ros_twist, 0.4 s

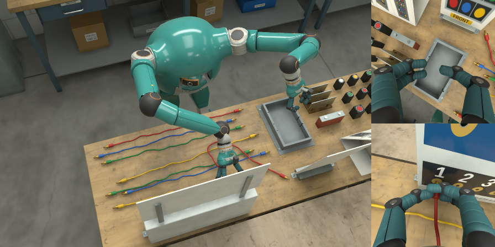R 710 -27 971, 82 -3 -57, 13 -97 23, 0, tips 0 -8 129, 12 -3 128, -12 18 132. L 509 345 1093, 35 31 -89, 42 -89 -15, 22, tips 0 20 130, 12 -19 131, -12 -19 131. Base. Camera 1146 -378 2390, -47 16 -87, 31 95 0

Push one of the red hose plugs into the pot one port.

right_twist: {linear: {x: -0.023, y: -0.001, z: -0.001}, angular: {x: -0.07, y: 0.05, z: 0.06}}
right_gripper: {position: 0.006}
right_thumb: {thumb_x: 0.000, thumb_y: -0.034, thumb_z: 0.014}
right_index: {index_x: 0.000, index_y: 0.024, index_z: 0.007}
right_middle: {middle_x: 0.000, middle_y: 0.037, middle_z: 0.009}
left_twist: {linear: {x: 0.000, y: 0.000, z: 0.000}, angular: {x: 0.00, y: 0.00, z: 0.00}}
left_gripper: {position: 0.022}
left_thumb: {thumb_x: 0.000, thumb_y: 0.000, thumb_z: 0.000}
left_index: {index_x: 0.000, index_y: 0.000, index_z: 0.000}
left_middle: {middle_x: 0.000, middle_y: 0.000, middle_z: 0.000}
cmd_vel: {linear: {x: 0.000, y: 0.000}, angular: {z: 0.000}}
